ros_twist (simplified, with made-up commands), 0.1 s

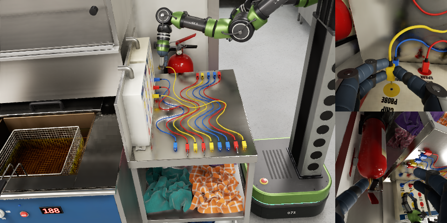R 346 -209 142, 62 29 -73, -42 91 0, 71, tips 0 -45 145, 12 44 147, -12 44 147. L 676 30 116, 11 -18 -98, 14 98 -17, 6, tips 0 11 144, 12 -12 146, -12 -12 147. Base. Camera 580 1410 878, 6 -80 -60, -100 0 -9

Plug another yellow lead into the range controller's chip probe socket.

right_twist: {linear: {x: 0.000, y: 0.000, z: 0.000}, angular: {x: 0.00, y: 0.00, z: 0.00}}
right_gripper: {position: 0.072}
right_thumb: {thumb_x: 0.000, thumb_y: 0.000, thumb_z: 0.000}
right_index: {index_x: 0.000, index_y: 0.000, index_z: 0.000}
right_middle: {middle_x: 0.000, middle_y: 0.000, middle_z: 0.000}
left_twist: {linear: {x: 0.030, y: -0.003, z: -0.001}, angular: {x: 0.00, y: 0.00, z: -0.09}}
left_gripper: {position: 0.000}
left_thumb: {thumb_x: 0.000, thumb_y: 0.000, thumb_z: 0.000}
left_index: {index_x: 0.000, index_y: 0.000, index_z: 0.000}
left_middle: {middle_x: 0.000, middle_y: 0.000, middle_z: 0.000}
cmd_vel: {linear: {x: 0.000, y: 0.000}, angular: {z: 0.00}}
